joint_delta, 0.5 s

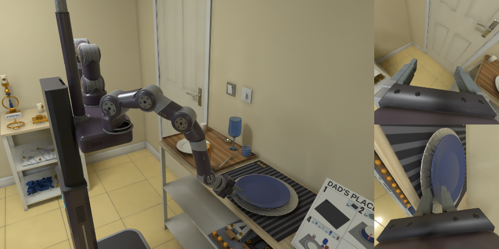R joints 46 76 30 61 -47 -41 102, 502 -495 856, 76 -10 -64, 63 -8 77, 24. L joints 91 -6 79 95 -66 -54 -165, 220 526 1094, 73 46 -51, 55 -84 3, 94. Torso joints 871. Base. Camera -253 -1268 1674, 48 78 -40, 85 -53 0

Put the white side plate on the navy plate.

R484341669688566340320496
